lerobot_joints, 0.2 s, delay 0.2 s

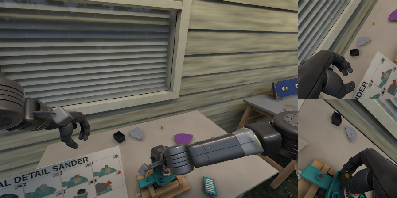R joints 100 31 -112 124 45 -66 88, 416 -38 112, 2 0 -100, 94 33 2, 6, tips 14 36 124, 25 56 126, 6 58 125, -10 43 56, -22 42 50. L joints 107 67 -73 133 85 -88 56, 372 223 323, 0 0 -100, -98 18 0, 19, tips 15 -30 124, 24 -63 125, 7 -64 125, -10 -41 66, -21 -39 60. Torso joints 294. Base. Camera 104 1 614, 89 -1 -46, -1 -100 0
{"right_j1.pos": 99.5, "right_j2.pos": 30.8, "right_j3.pos": -111.8, "right_j4.pos": 123.7, "right_j5.pos": 44.6, "right_j6.pos": -65.5, "right_j7.pos": 88.3, "right_grip.pos": 7, "right_thumb_x.pos": 14.3, "right_thumb_y.pos": 35.8, "right_thumb_z.pos": 124.5, "right_index_x.pos": 24.6, "right_index_y.pos": 56.3, "right_index_z.pos": 126.0, "right_middle_x.pos": 6.0, "right_middle_y.pos": 58.1, "right_middle_z.pos": 124.8, "right_ring_x.pos": -9.8, "right_ring_y.pos": 42.8, "right_ring_z.pos": 55.7, "right_little_x.pos": -21.8, "right_little_y.pos": 41.7, "right_little_z.pos": 50.5, "left_j1.pos": 107.4, "left_j2.pos": 67.2, "left_j3.pos": -73.0, "left_j4.pos": 132.9, "left_j5.pos": 84.5, "left_j6.pos": -88.0, "left_j7.pos": 56.0, "left_grip.pos": 20, "left_thumb_x.pos": 15.2, "left_thumb_y.pos": -29.6, "left_thumb_z.pos": 124.3, "left_index_x.pos": 23.8, "left_index_y.pos": -63.2, "left_index_z.pos": 124.9, "left_middle_x.pos": 6.6, "left_middle_y.pos": -63.9, "left_middle_z.pos": 124.8, "left_ring_x.pos": -10.2, "left_ring_y.pos": -40.7, "left_ring_z.pos": 66.3, "left_little_x.pos": -21.4, "left_little_y.pos": -39.2, "left_little_z.pos": 59.6, "t1.pos": 294.3, "forward.pos": 0.0, "left.pos": 0.0, "turn_left.pos": 0.0}

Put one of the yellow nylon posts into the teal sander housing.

{"right_j1.pos": 103.7, "right_j2.pos": 31.2, "right_j3.pos": -110.4, "right_j4.pos": 124.6, "right_j5.pos": 49.9, "right_j6.pos": -65.8, "right_j7.pos": 86.8, "right_grip.pos": 27, "right_thumb_x.pos": 14.8, "right_thumb_y.pos": 27.2, "right_thumb_z.pos": 124.5, "right_index_x.pos": 23.6, "right_index_y.pos": 67.7, "right_index_z.pos": 125.4, "right_middle_x.pos": 6.0, "right_middle_y.pos": 67.1, "right_middle_z.pos": 125.7, "right_ring_x.pos": -9.8, "right_ring_y.pos": 40.5, "right_ring_z.pos": 63.4, "right_little_x.pos": -21.4, "right_little_y.pos": 39.7, "right_little_z.pos": 56.4, "left_j1.pos": 107.4, "left_j2.pos": 67.2, "left_j3.pos": -73.0, "left_j4.pos": 132.9, "left_j5.pos": 84.5, "left_j6.pos": -87.9, "left_j7.pos": 56.0, "left_grip.pos": 20, "left_thumb_x.pos": 15.3, "left_thumb_y.pos": -29.4, "left_thumb_z.pos": 124.4, "left_index_x.pos": 23.7, "left_index_y.pos": -63.8, "left_index_z.pos": 125.5, "left_middle_x.pos": 6.6, "left_middle_y.pos": -63.9, "left_middle_z.pos": 124.7, "left_ring_x.pos": -10.3, "left_ring_y.pos": -40.9, "left_ring_z.pos": 66.3, "left_little_x.pos": -20.8, "left_little_y.pos": -38.8, "left_little_z.pos": 59.3, "t1.pos": 294.7, "forward.pos": -0.1, "left.pos": 0.1, "turn_left.pos": 0.0}
